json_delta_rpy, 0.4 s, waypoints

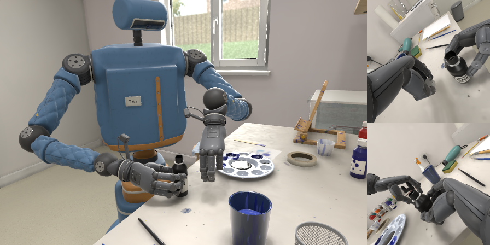R 570 8 63, 0 97 -23, 100 0 0, 35, tips 16 18 124, 26 70 126, 6 71 125, -15 69 121. L 613 85 73, 0 0 -100, -89 46 0, 20, tips 16 -27 123, 25 -63 125, 6 -64 124, -13 -41 58. Camera 1199 -170 404, -92 30 -27, 32 95 -4

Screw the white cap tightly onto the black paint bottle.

{"right": {"position": {"x": -0.6, "y": 0.9, "z": 0.4}, "rotation": {"roll": 0.0, "pitch": 0.4, "yaw": 0.1}, "grip": 0.21, "thumb": {"thumb_x": 2.7, "thumb_y": 29.2, "thumb_z": -7.1}, "index": {"index_x": -2.0, "index_y": -18.8, "index_z": -5.2}, "middle": {"middle_x": 0.0, "middle_y": -9.8, "middle_z": -3.0}, "ring": {"ring_x": -0.1, "ring_y": -2.9, "ring_z": -0.7}}, "left": {"position": {"x": -1.3, "y": -3.9, "z": 44.0}, "rotation": {"roll": -0.2, "pitch": 0.1, "yaw": -0.4}, "grip": 0.05, "thumb": {"thumb_x": 3.1, "thumb_y": -25.0, "thumb_z": -8.5}, "index": {"index_x": -1.0, "index_y": 13.2, "index_z": -4.8}, "middle": {"middle_x": 0.0, "middle_y": 11.6, "middle_z": -5.0}, "ring": {"ring_x": 0.1, "ring_y": -0.4, "ring_z": -0.9}}}
